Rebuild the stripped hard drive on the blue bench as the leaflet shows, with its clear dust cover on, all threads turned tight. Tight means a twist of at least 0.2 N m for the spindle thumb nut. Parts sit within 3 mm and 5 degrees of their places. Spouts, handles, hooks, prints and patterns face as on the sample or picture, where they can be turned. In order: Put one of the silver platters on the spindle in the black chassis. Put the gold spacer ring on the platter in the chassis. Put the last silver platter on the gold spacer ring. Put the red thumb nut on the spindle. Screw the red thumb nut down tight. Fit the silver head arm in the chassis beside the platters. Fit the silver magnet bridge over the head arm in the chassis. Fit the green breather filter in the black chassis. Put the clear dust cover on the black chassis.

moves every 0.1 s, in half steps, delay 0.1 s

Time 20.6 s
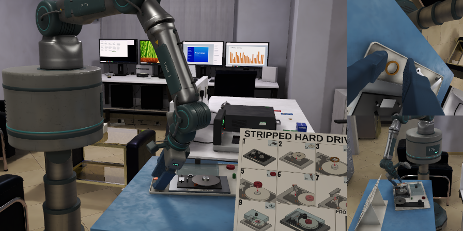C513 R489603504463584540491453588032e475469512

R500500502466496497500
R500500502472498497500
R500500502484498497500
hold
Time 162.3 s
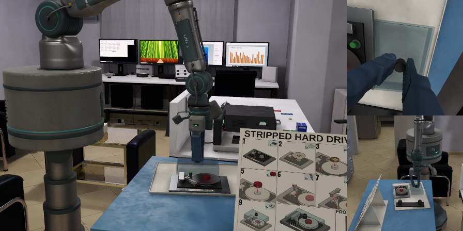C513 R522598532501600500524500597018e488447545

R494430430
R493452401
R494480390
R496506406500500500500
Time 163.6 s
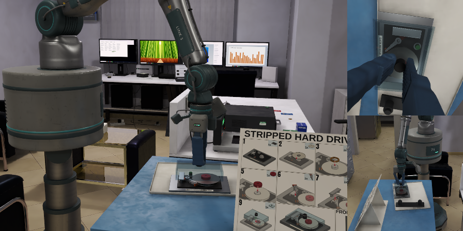C513 R521593503501600501524499597018e480447529

R501518504
R499516502
R496512501
R496508501
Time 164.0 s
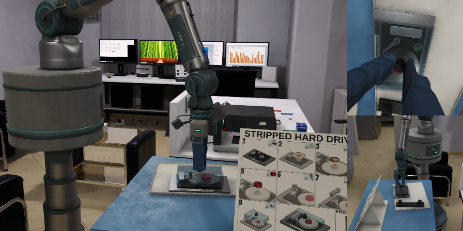C513 R522597504501600501524499597018e481449528

R498506500
R498506500
R498508500
R499510502
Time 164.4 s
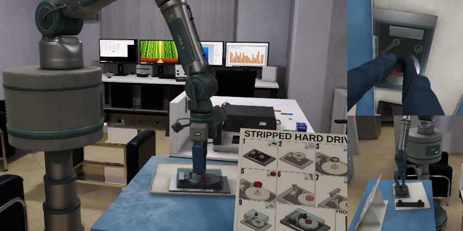C513 R522599503501600501524499597018e481452528

R499510502
hold
hold
R499514502
R497520503
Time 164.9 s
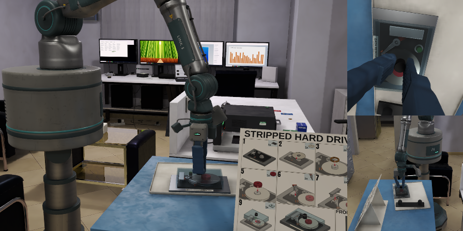C513 R522599503501600501524499597018e481452528

R497524503
R497528503
hold
hold
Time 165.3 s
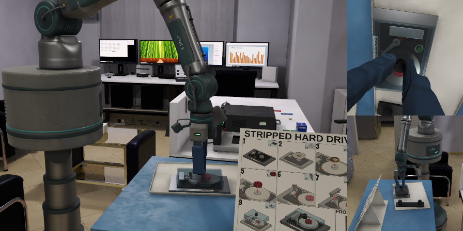C513 R522599503501600500524500597018e482453528

R497518503
R497508503
R497502503
R497498503502500500510
R497496503502500500506
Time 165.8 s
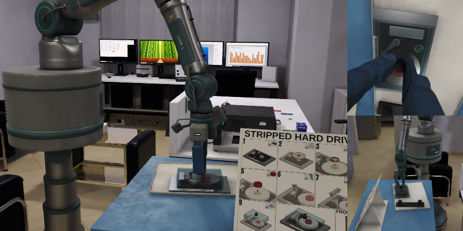C513 R522599503501600500524499597018e481452528

hold
hold
hold
R499494502
R499488504
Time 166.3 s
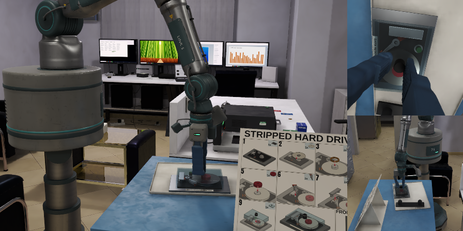C513 R522599504501600501524499597024e481452528

R499476504
R497460503500500500536
R489436507
R480416511
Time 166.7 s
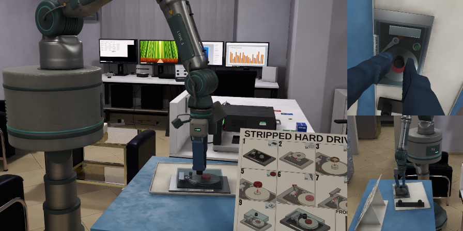C513 R522594504501600501524499597024e480448529

R475404516
R475404516
R481416515
R484434512
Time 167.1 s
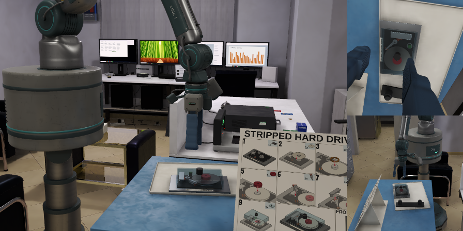C513 R517575507501600501524499597060e473431533

R489462507
hold
hold
hold
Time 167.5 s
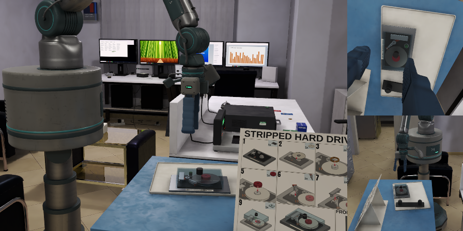C513 R515567508501600501524499597060e469424536

hold
hold
hold
hold
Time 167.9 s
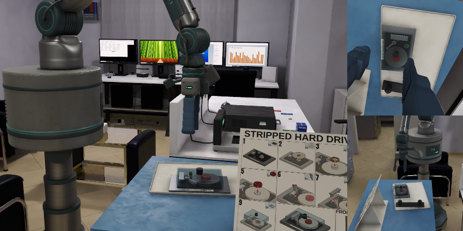C513 R515567508501600501524499597060e469424536

hold
hold
hold
hold
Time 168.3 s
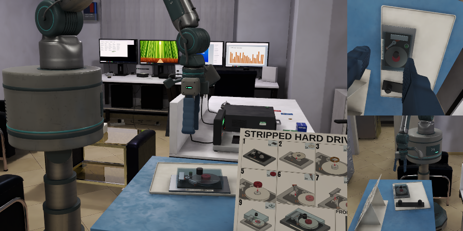C513 R515567508501600501524499597060e469424536

done
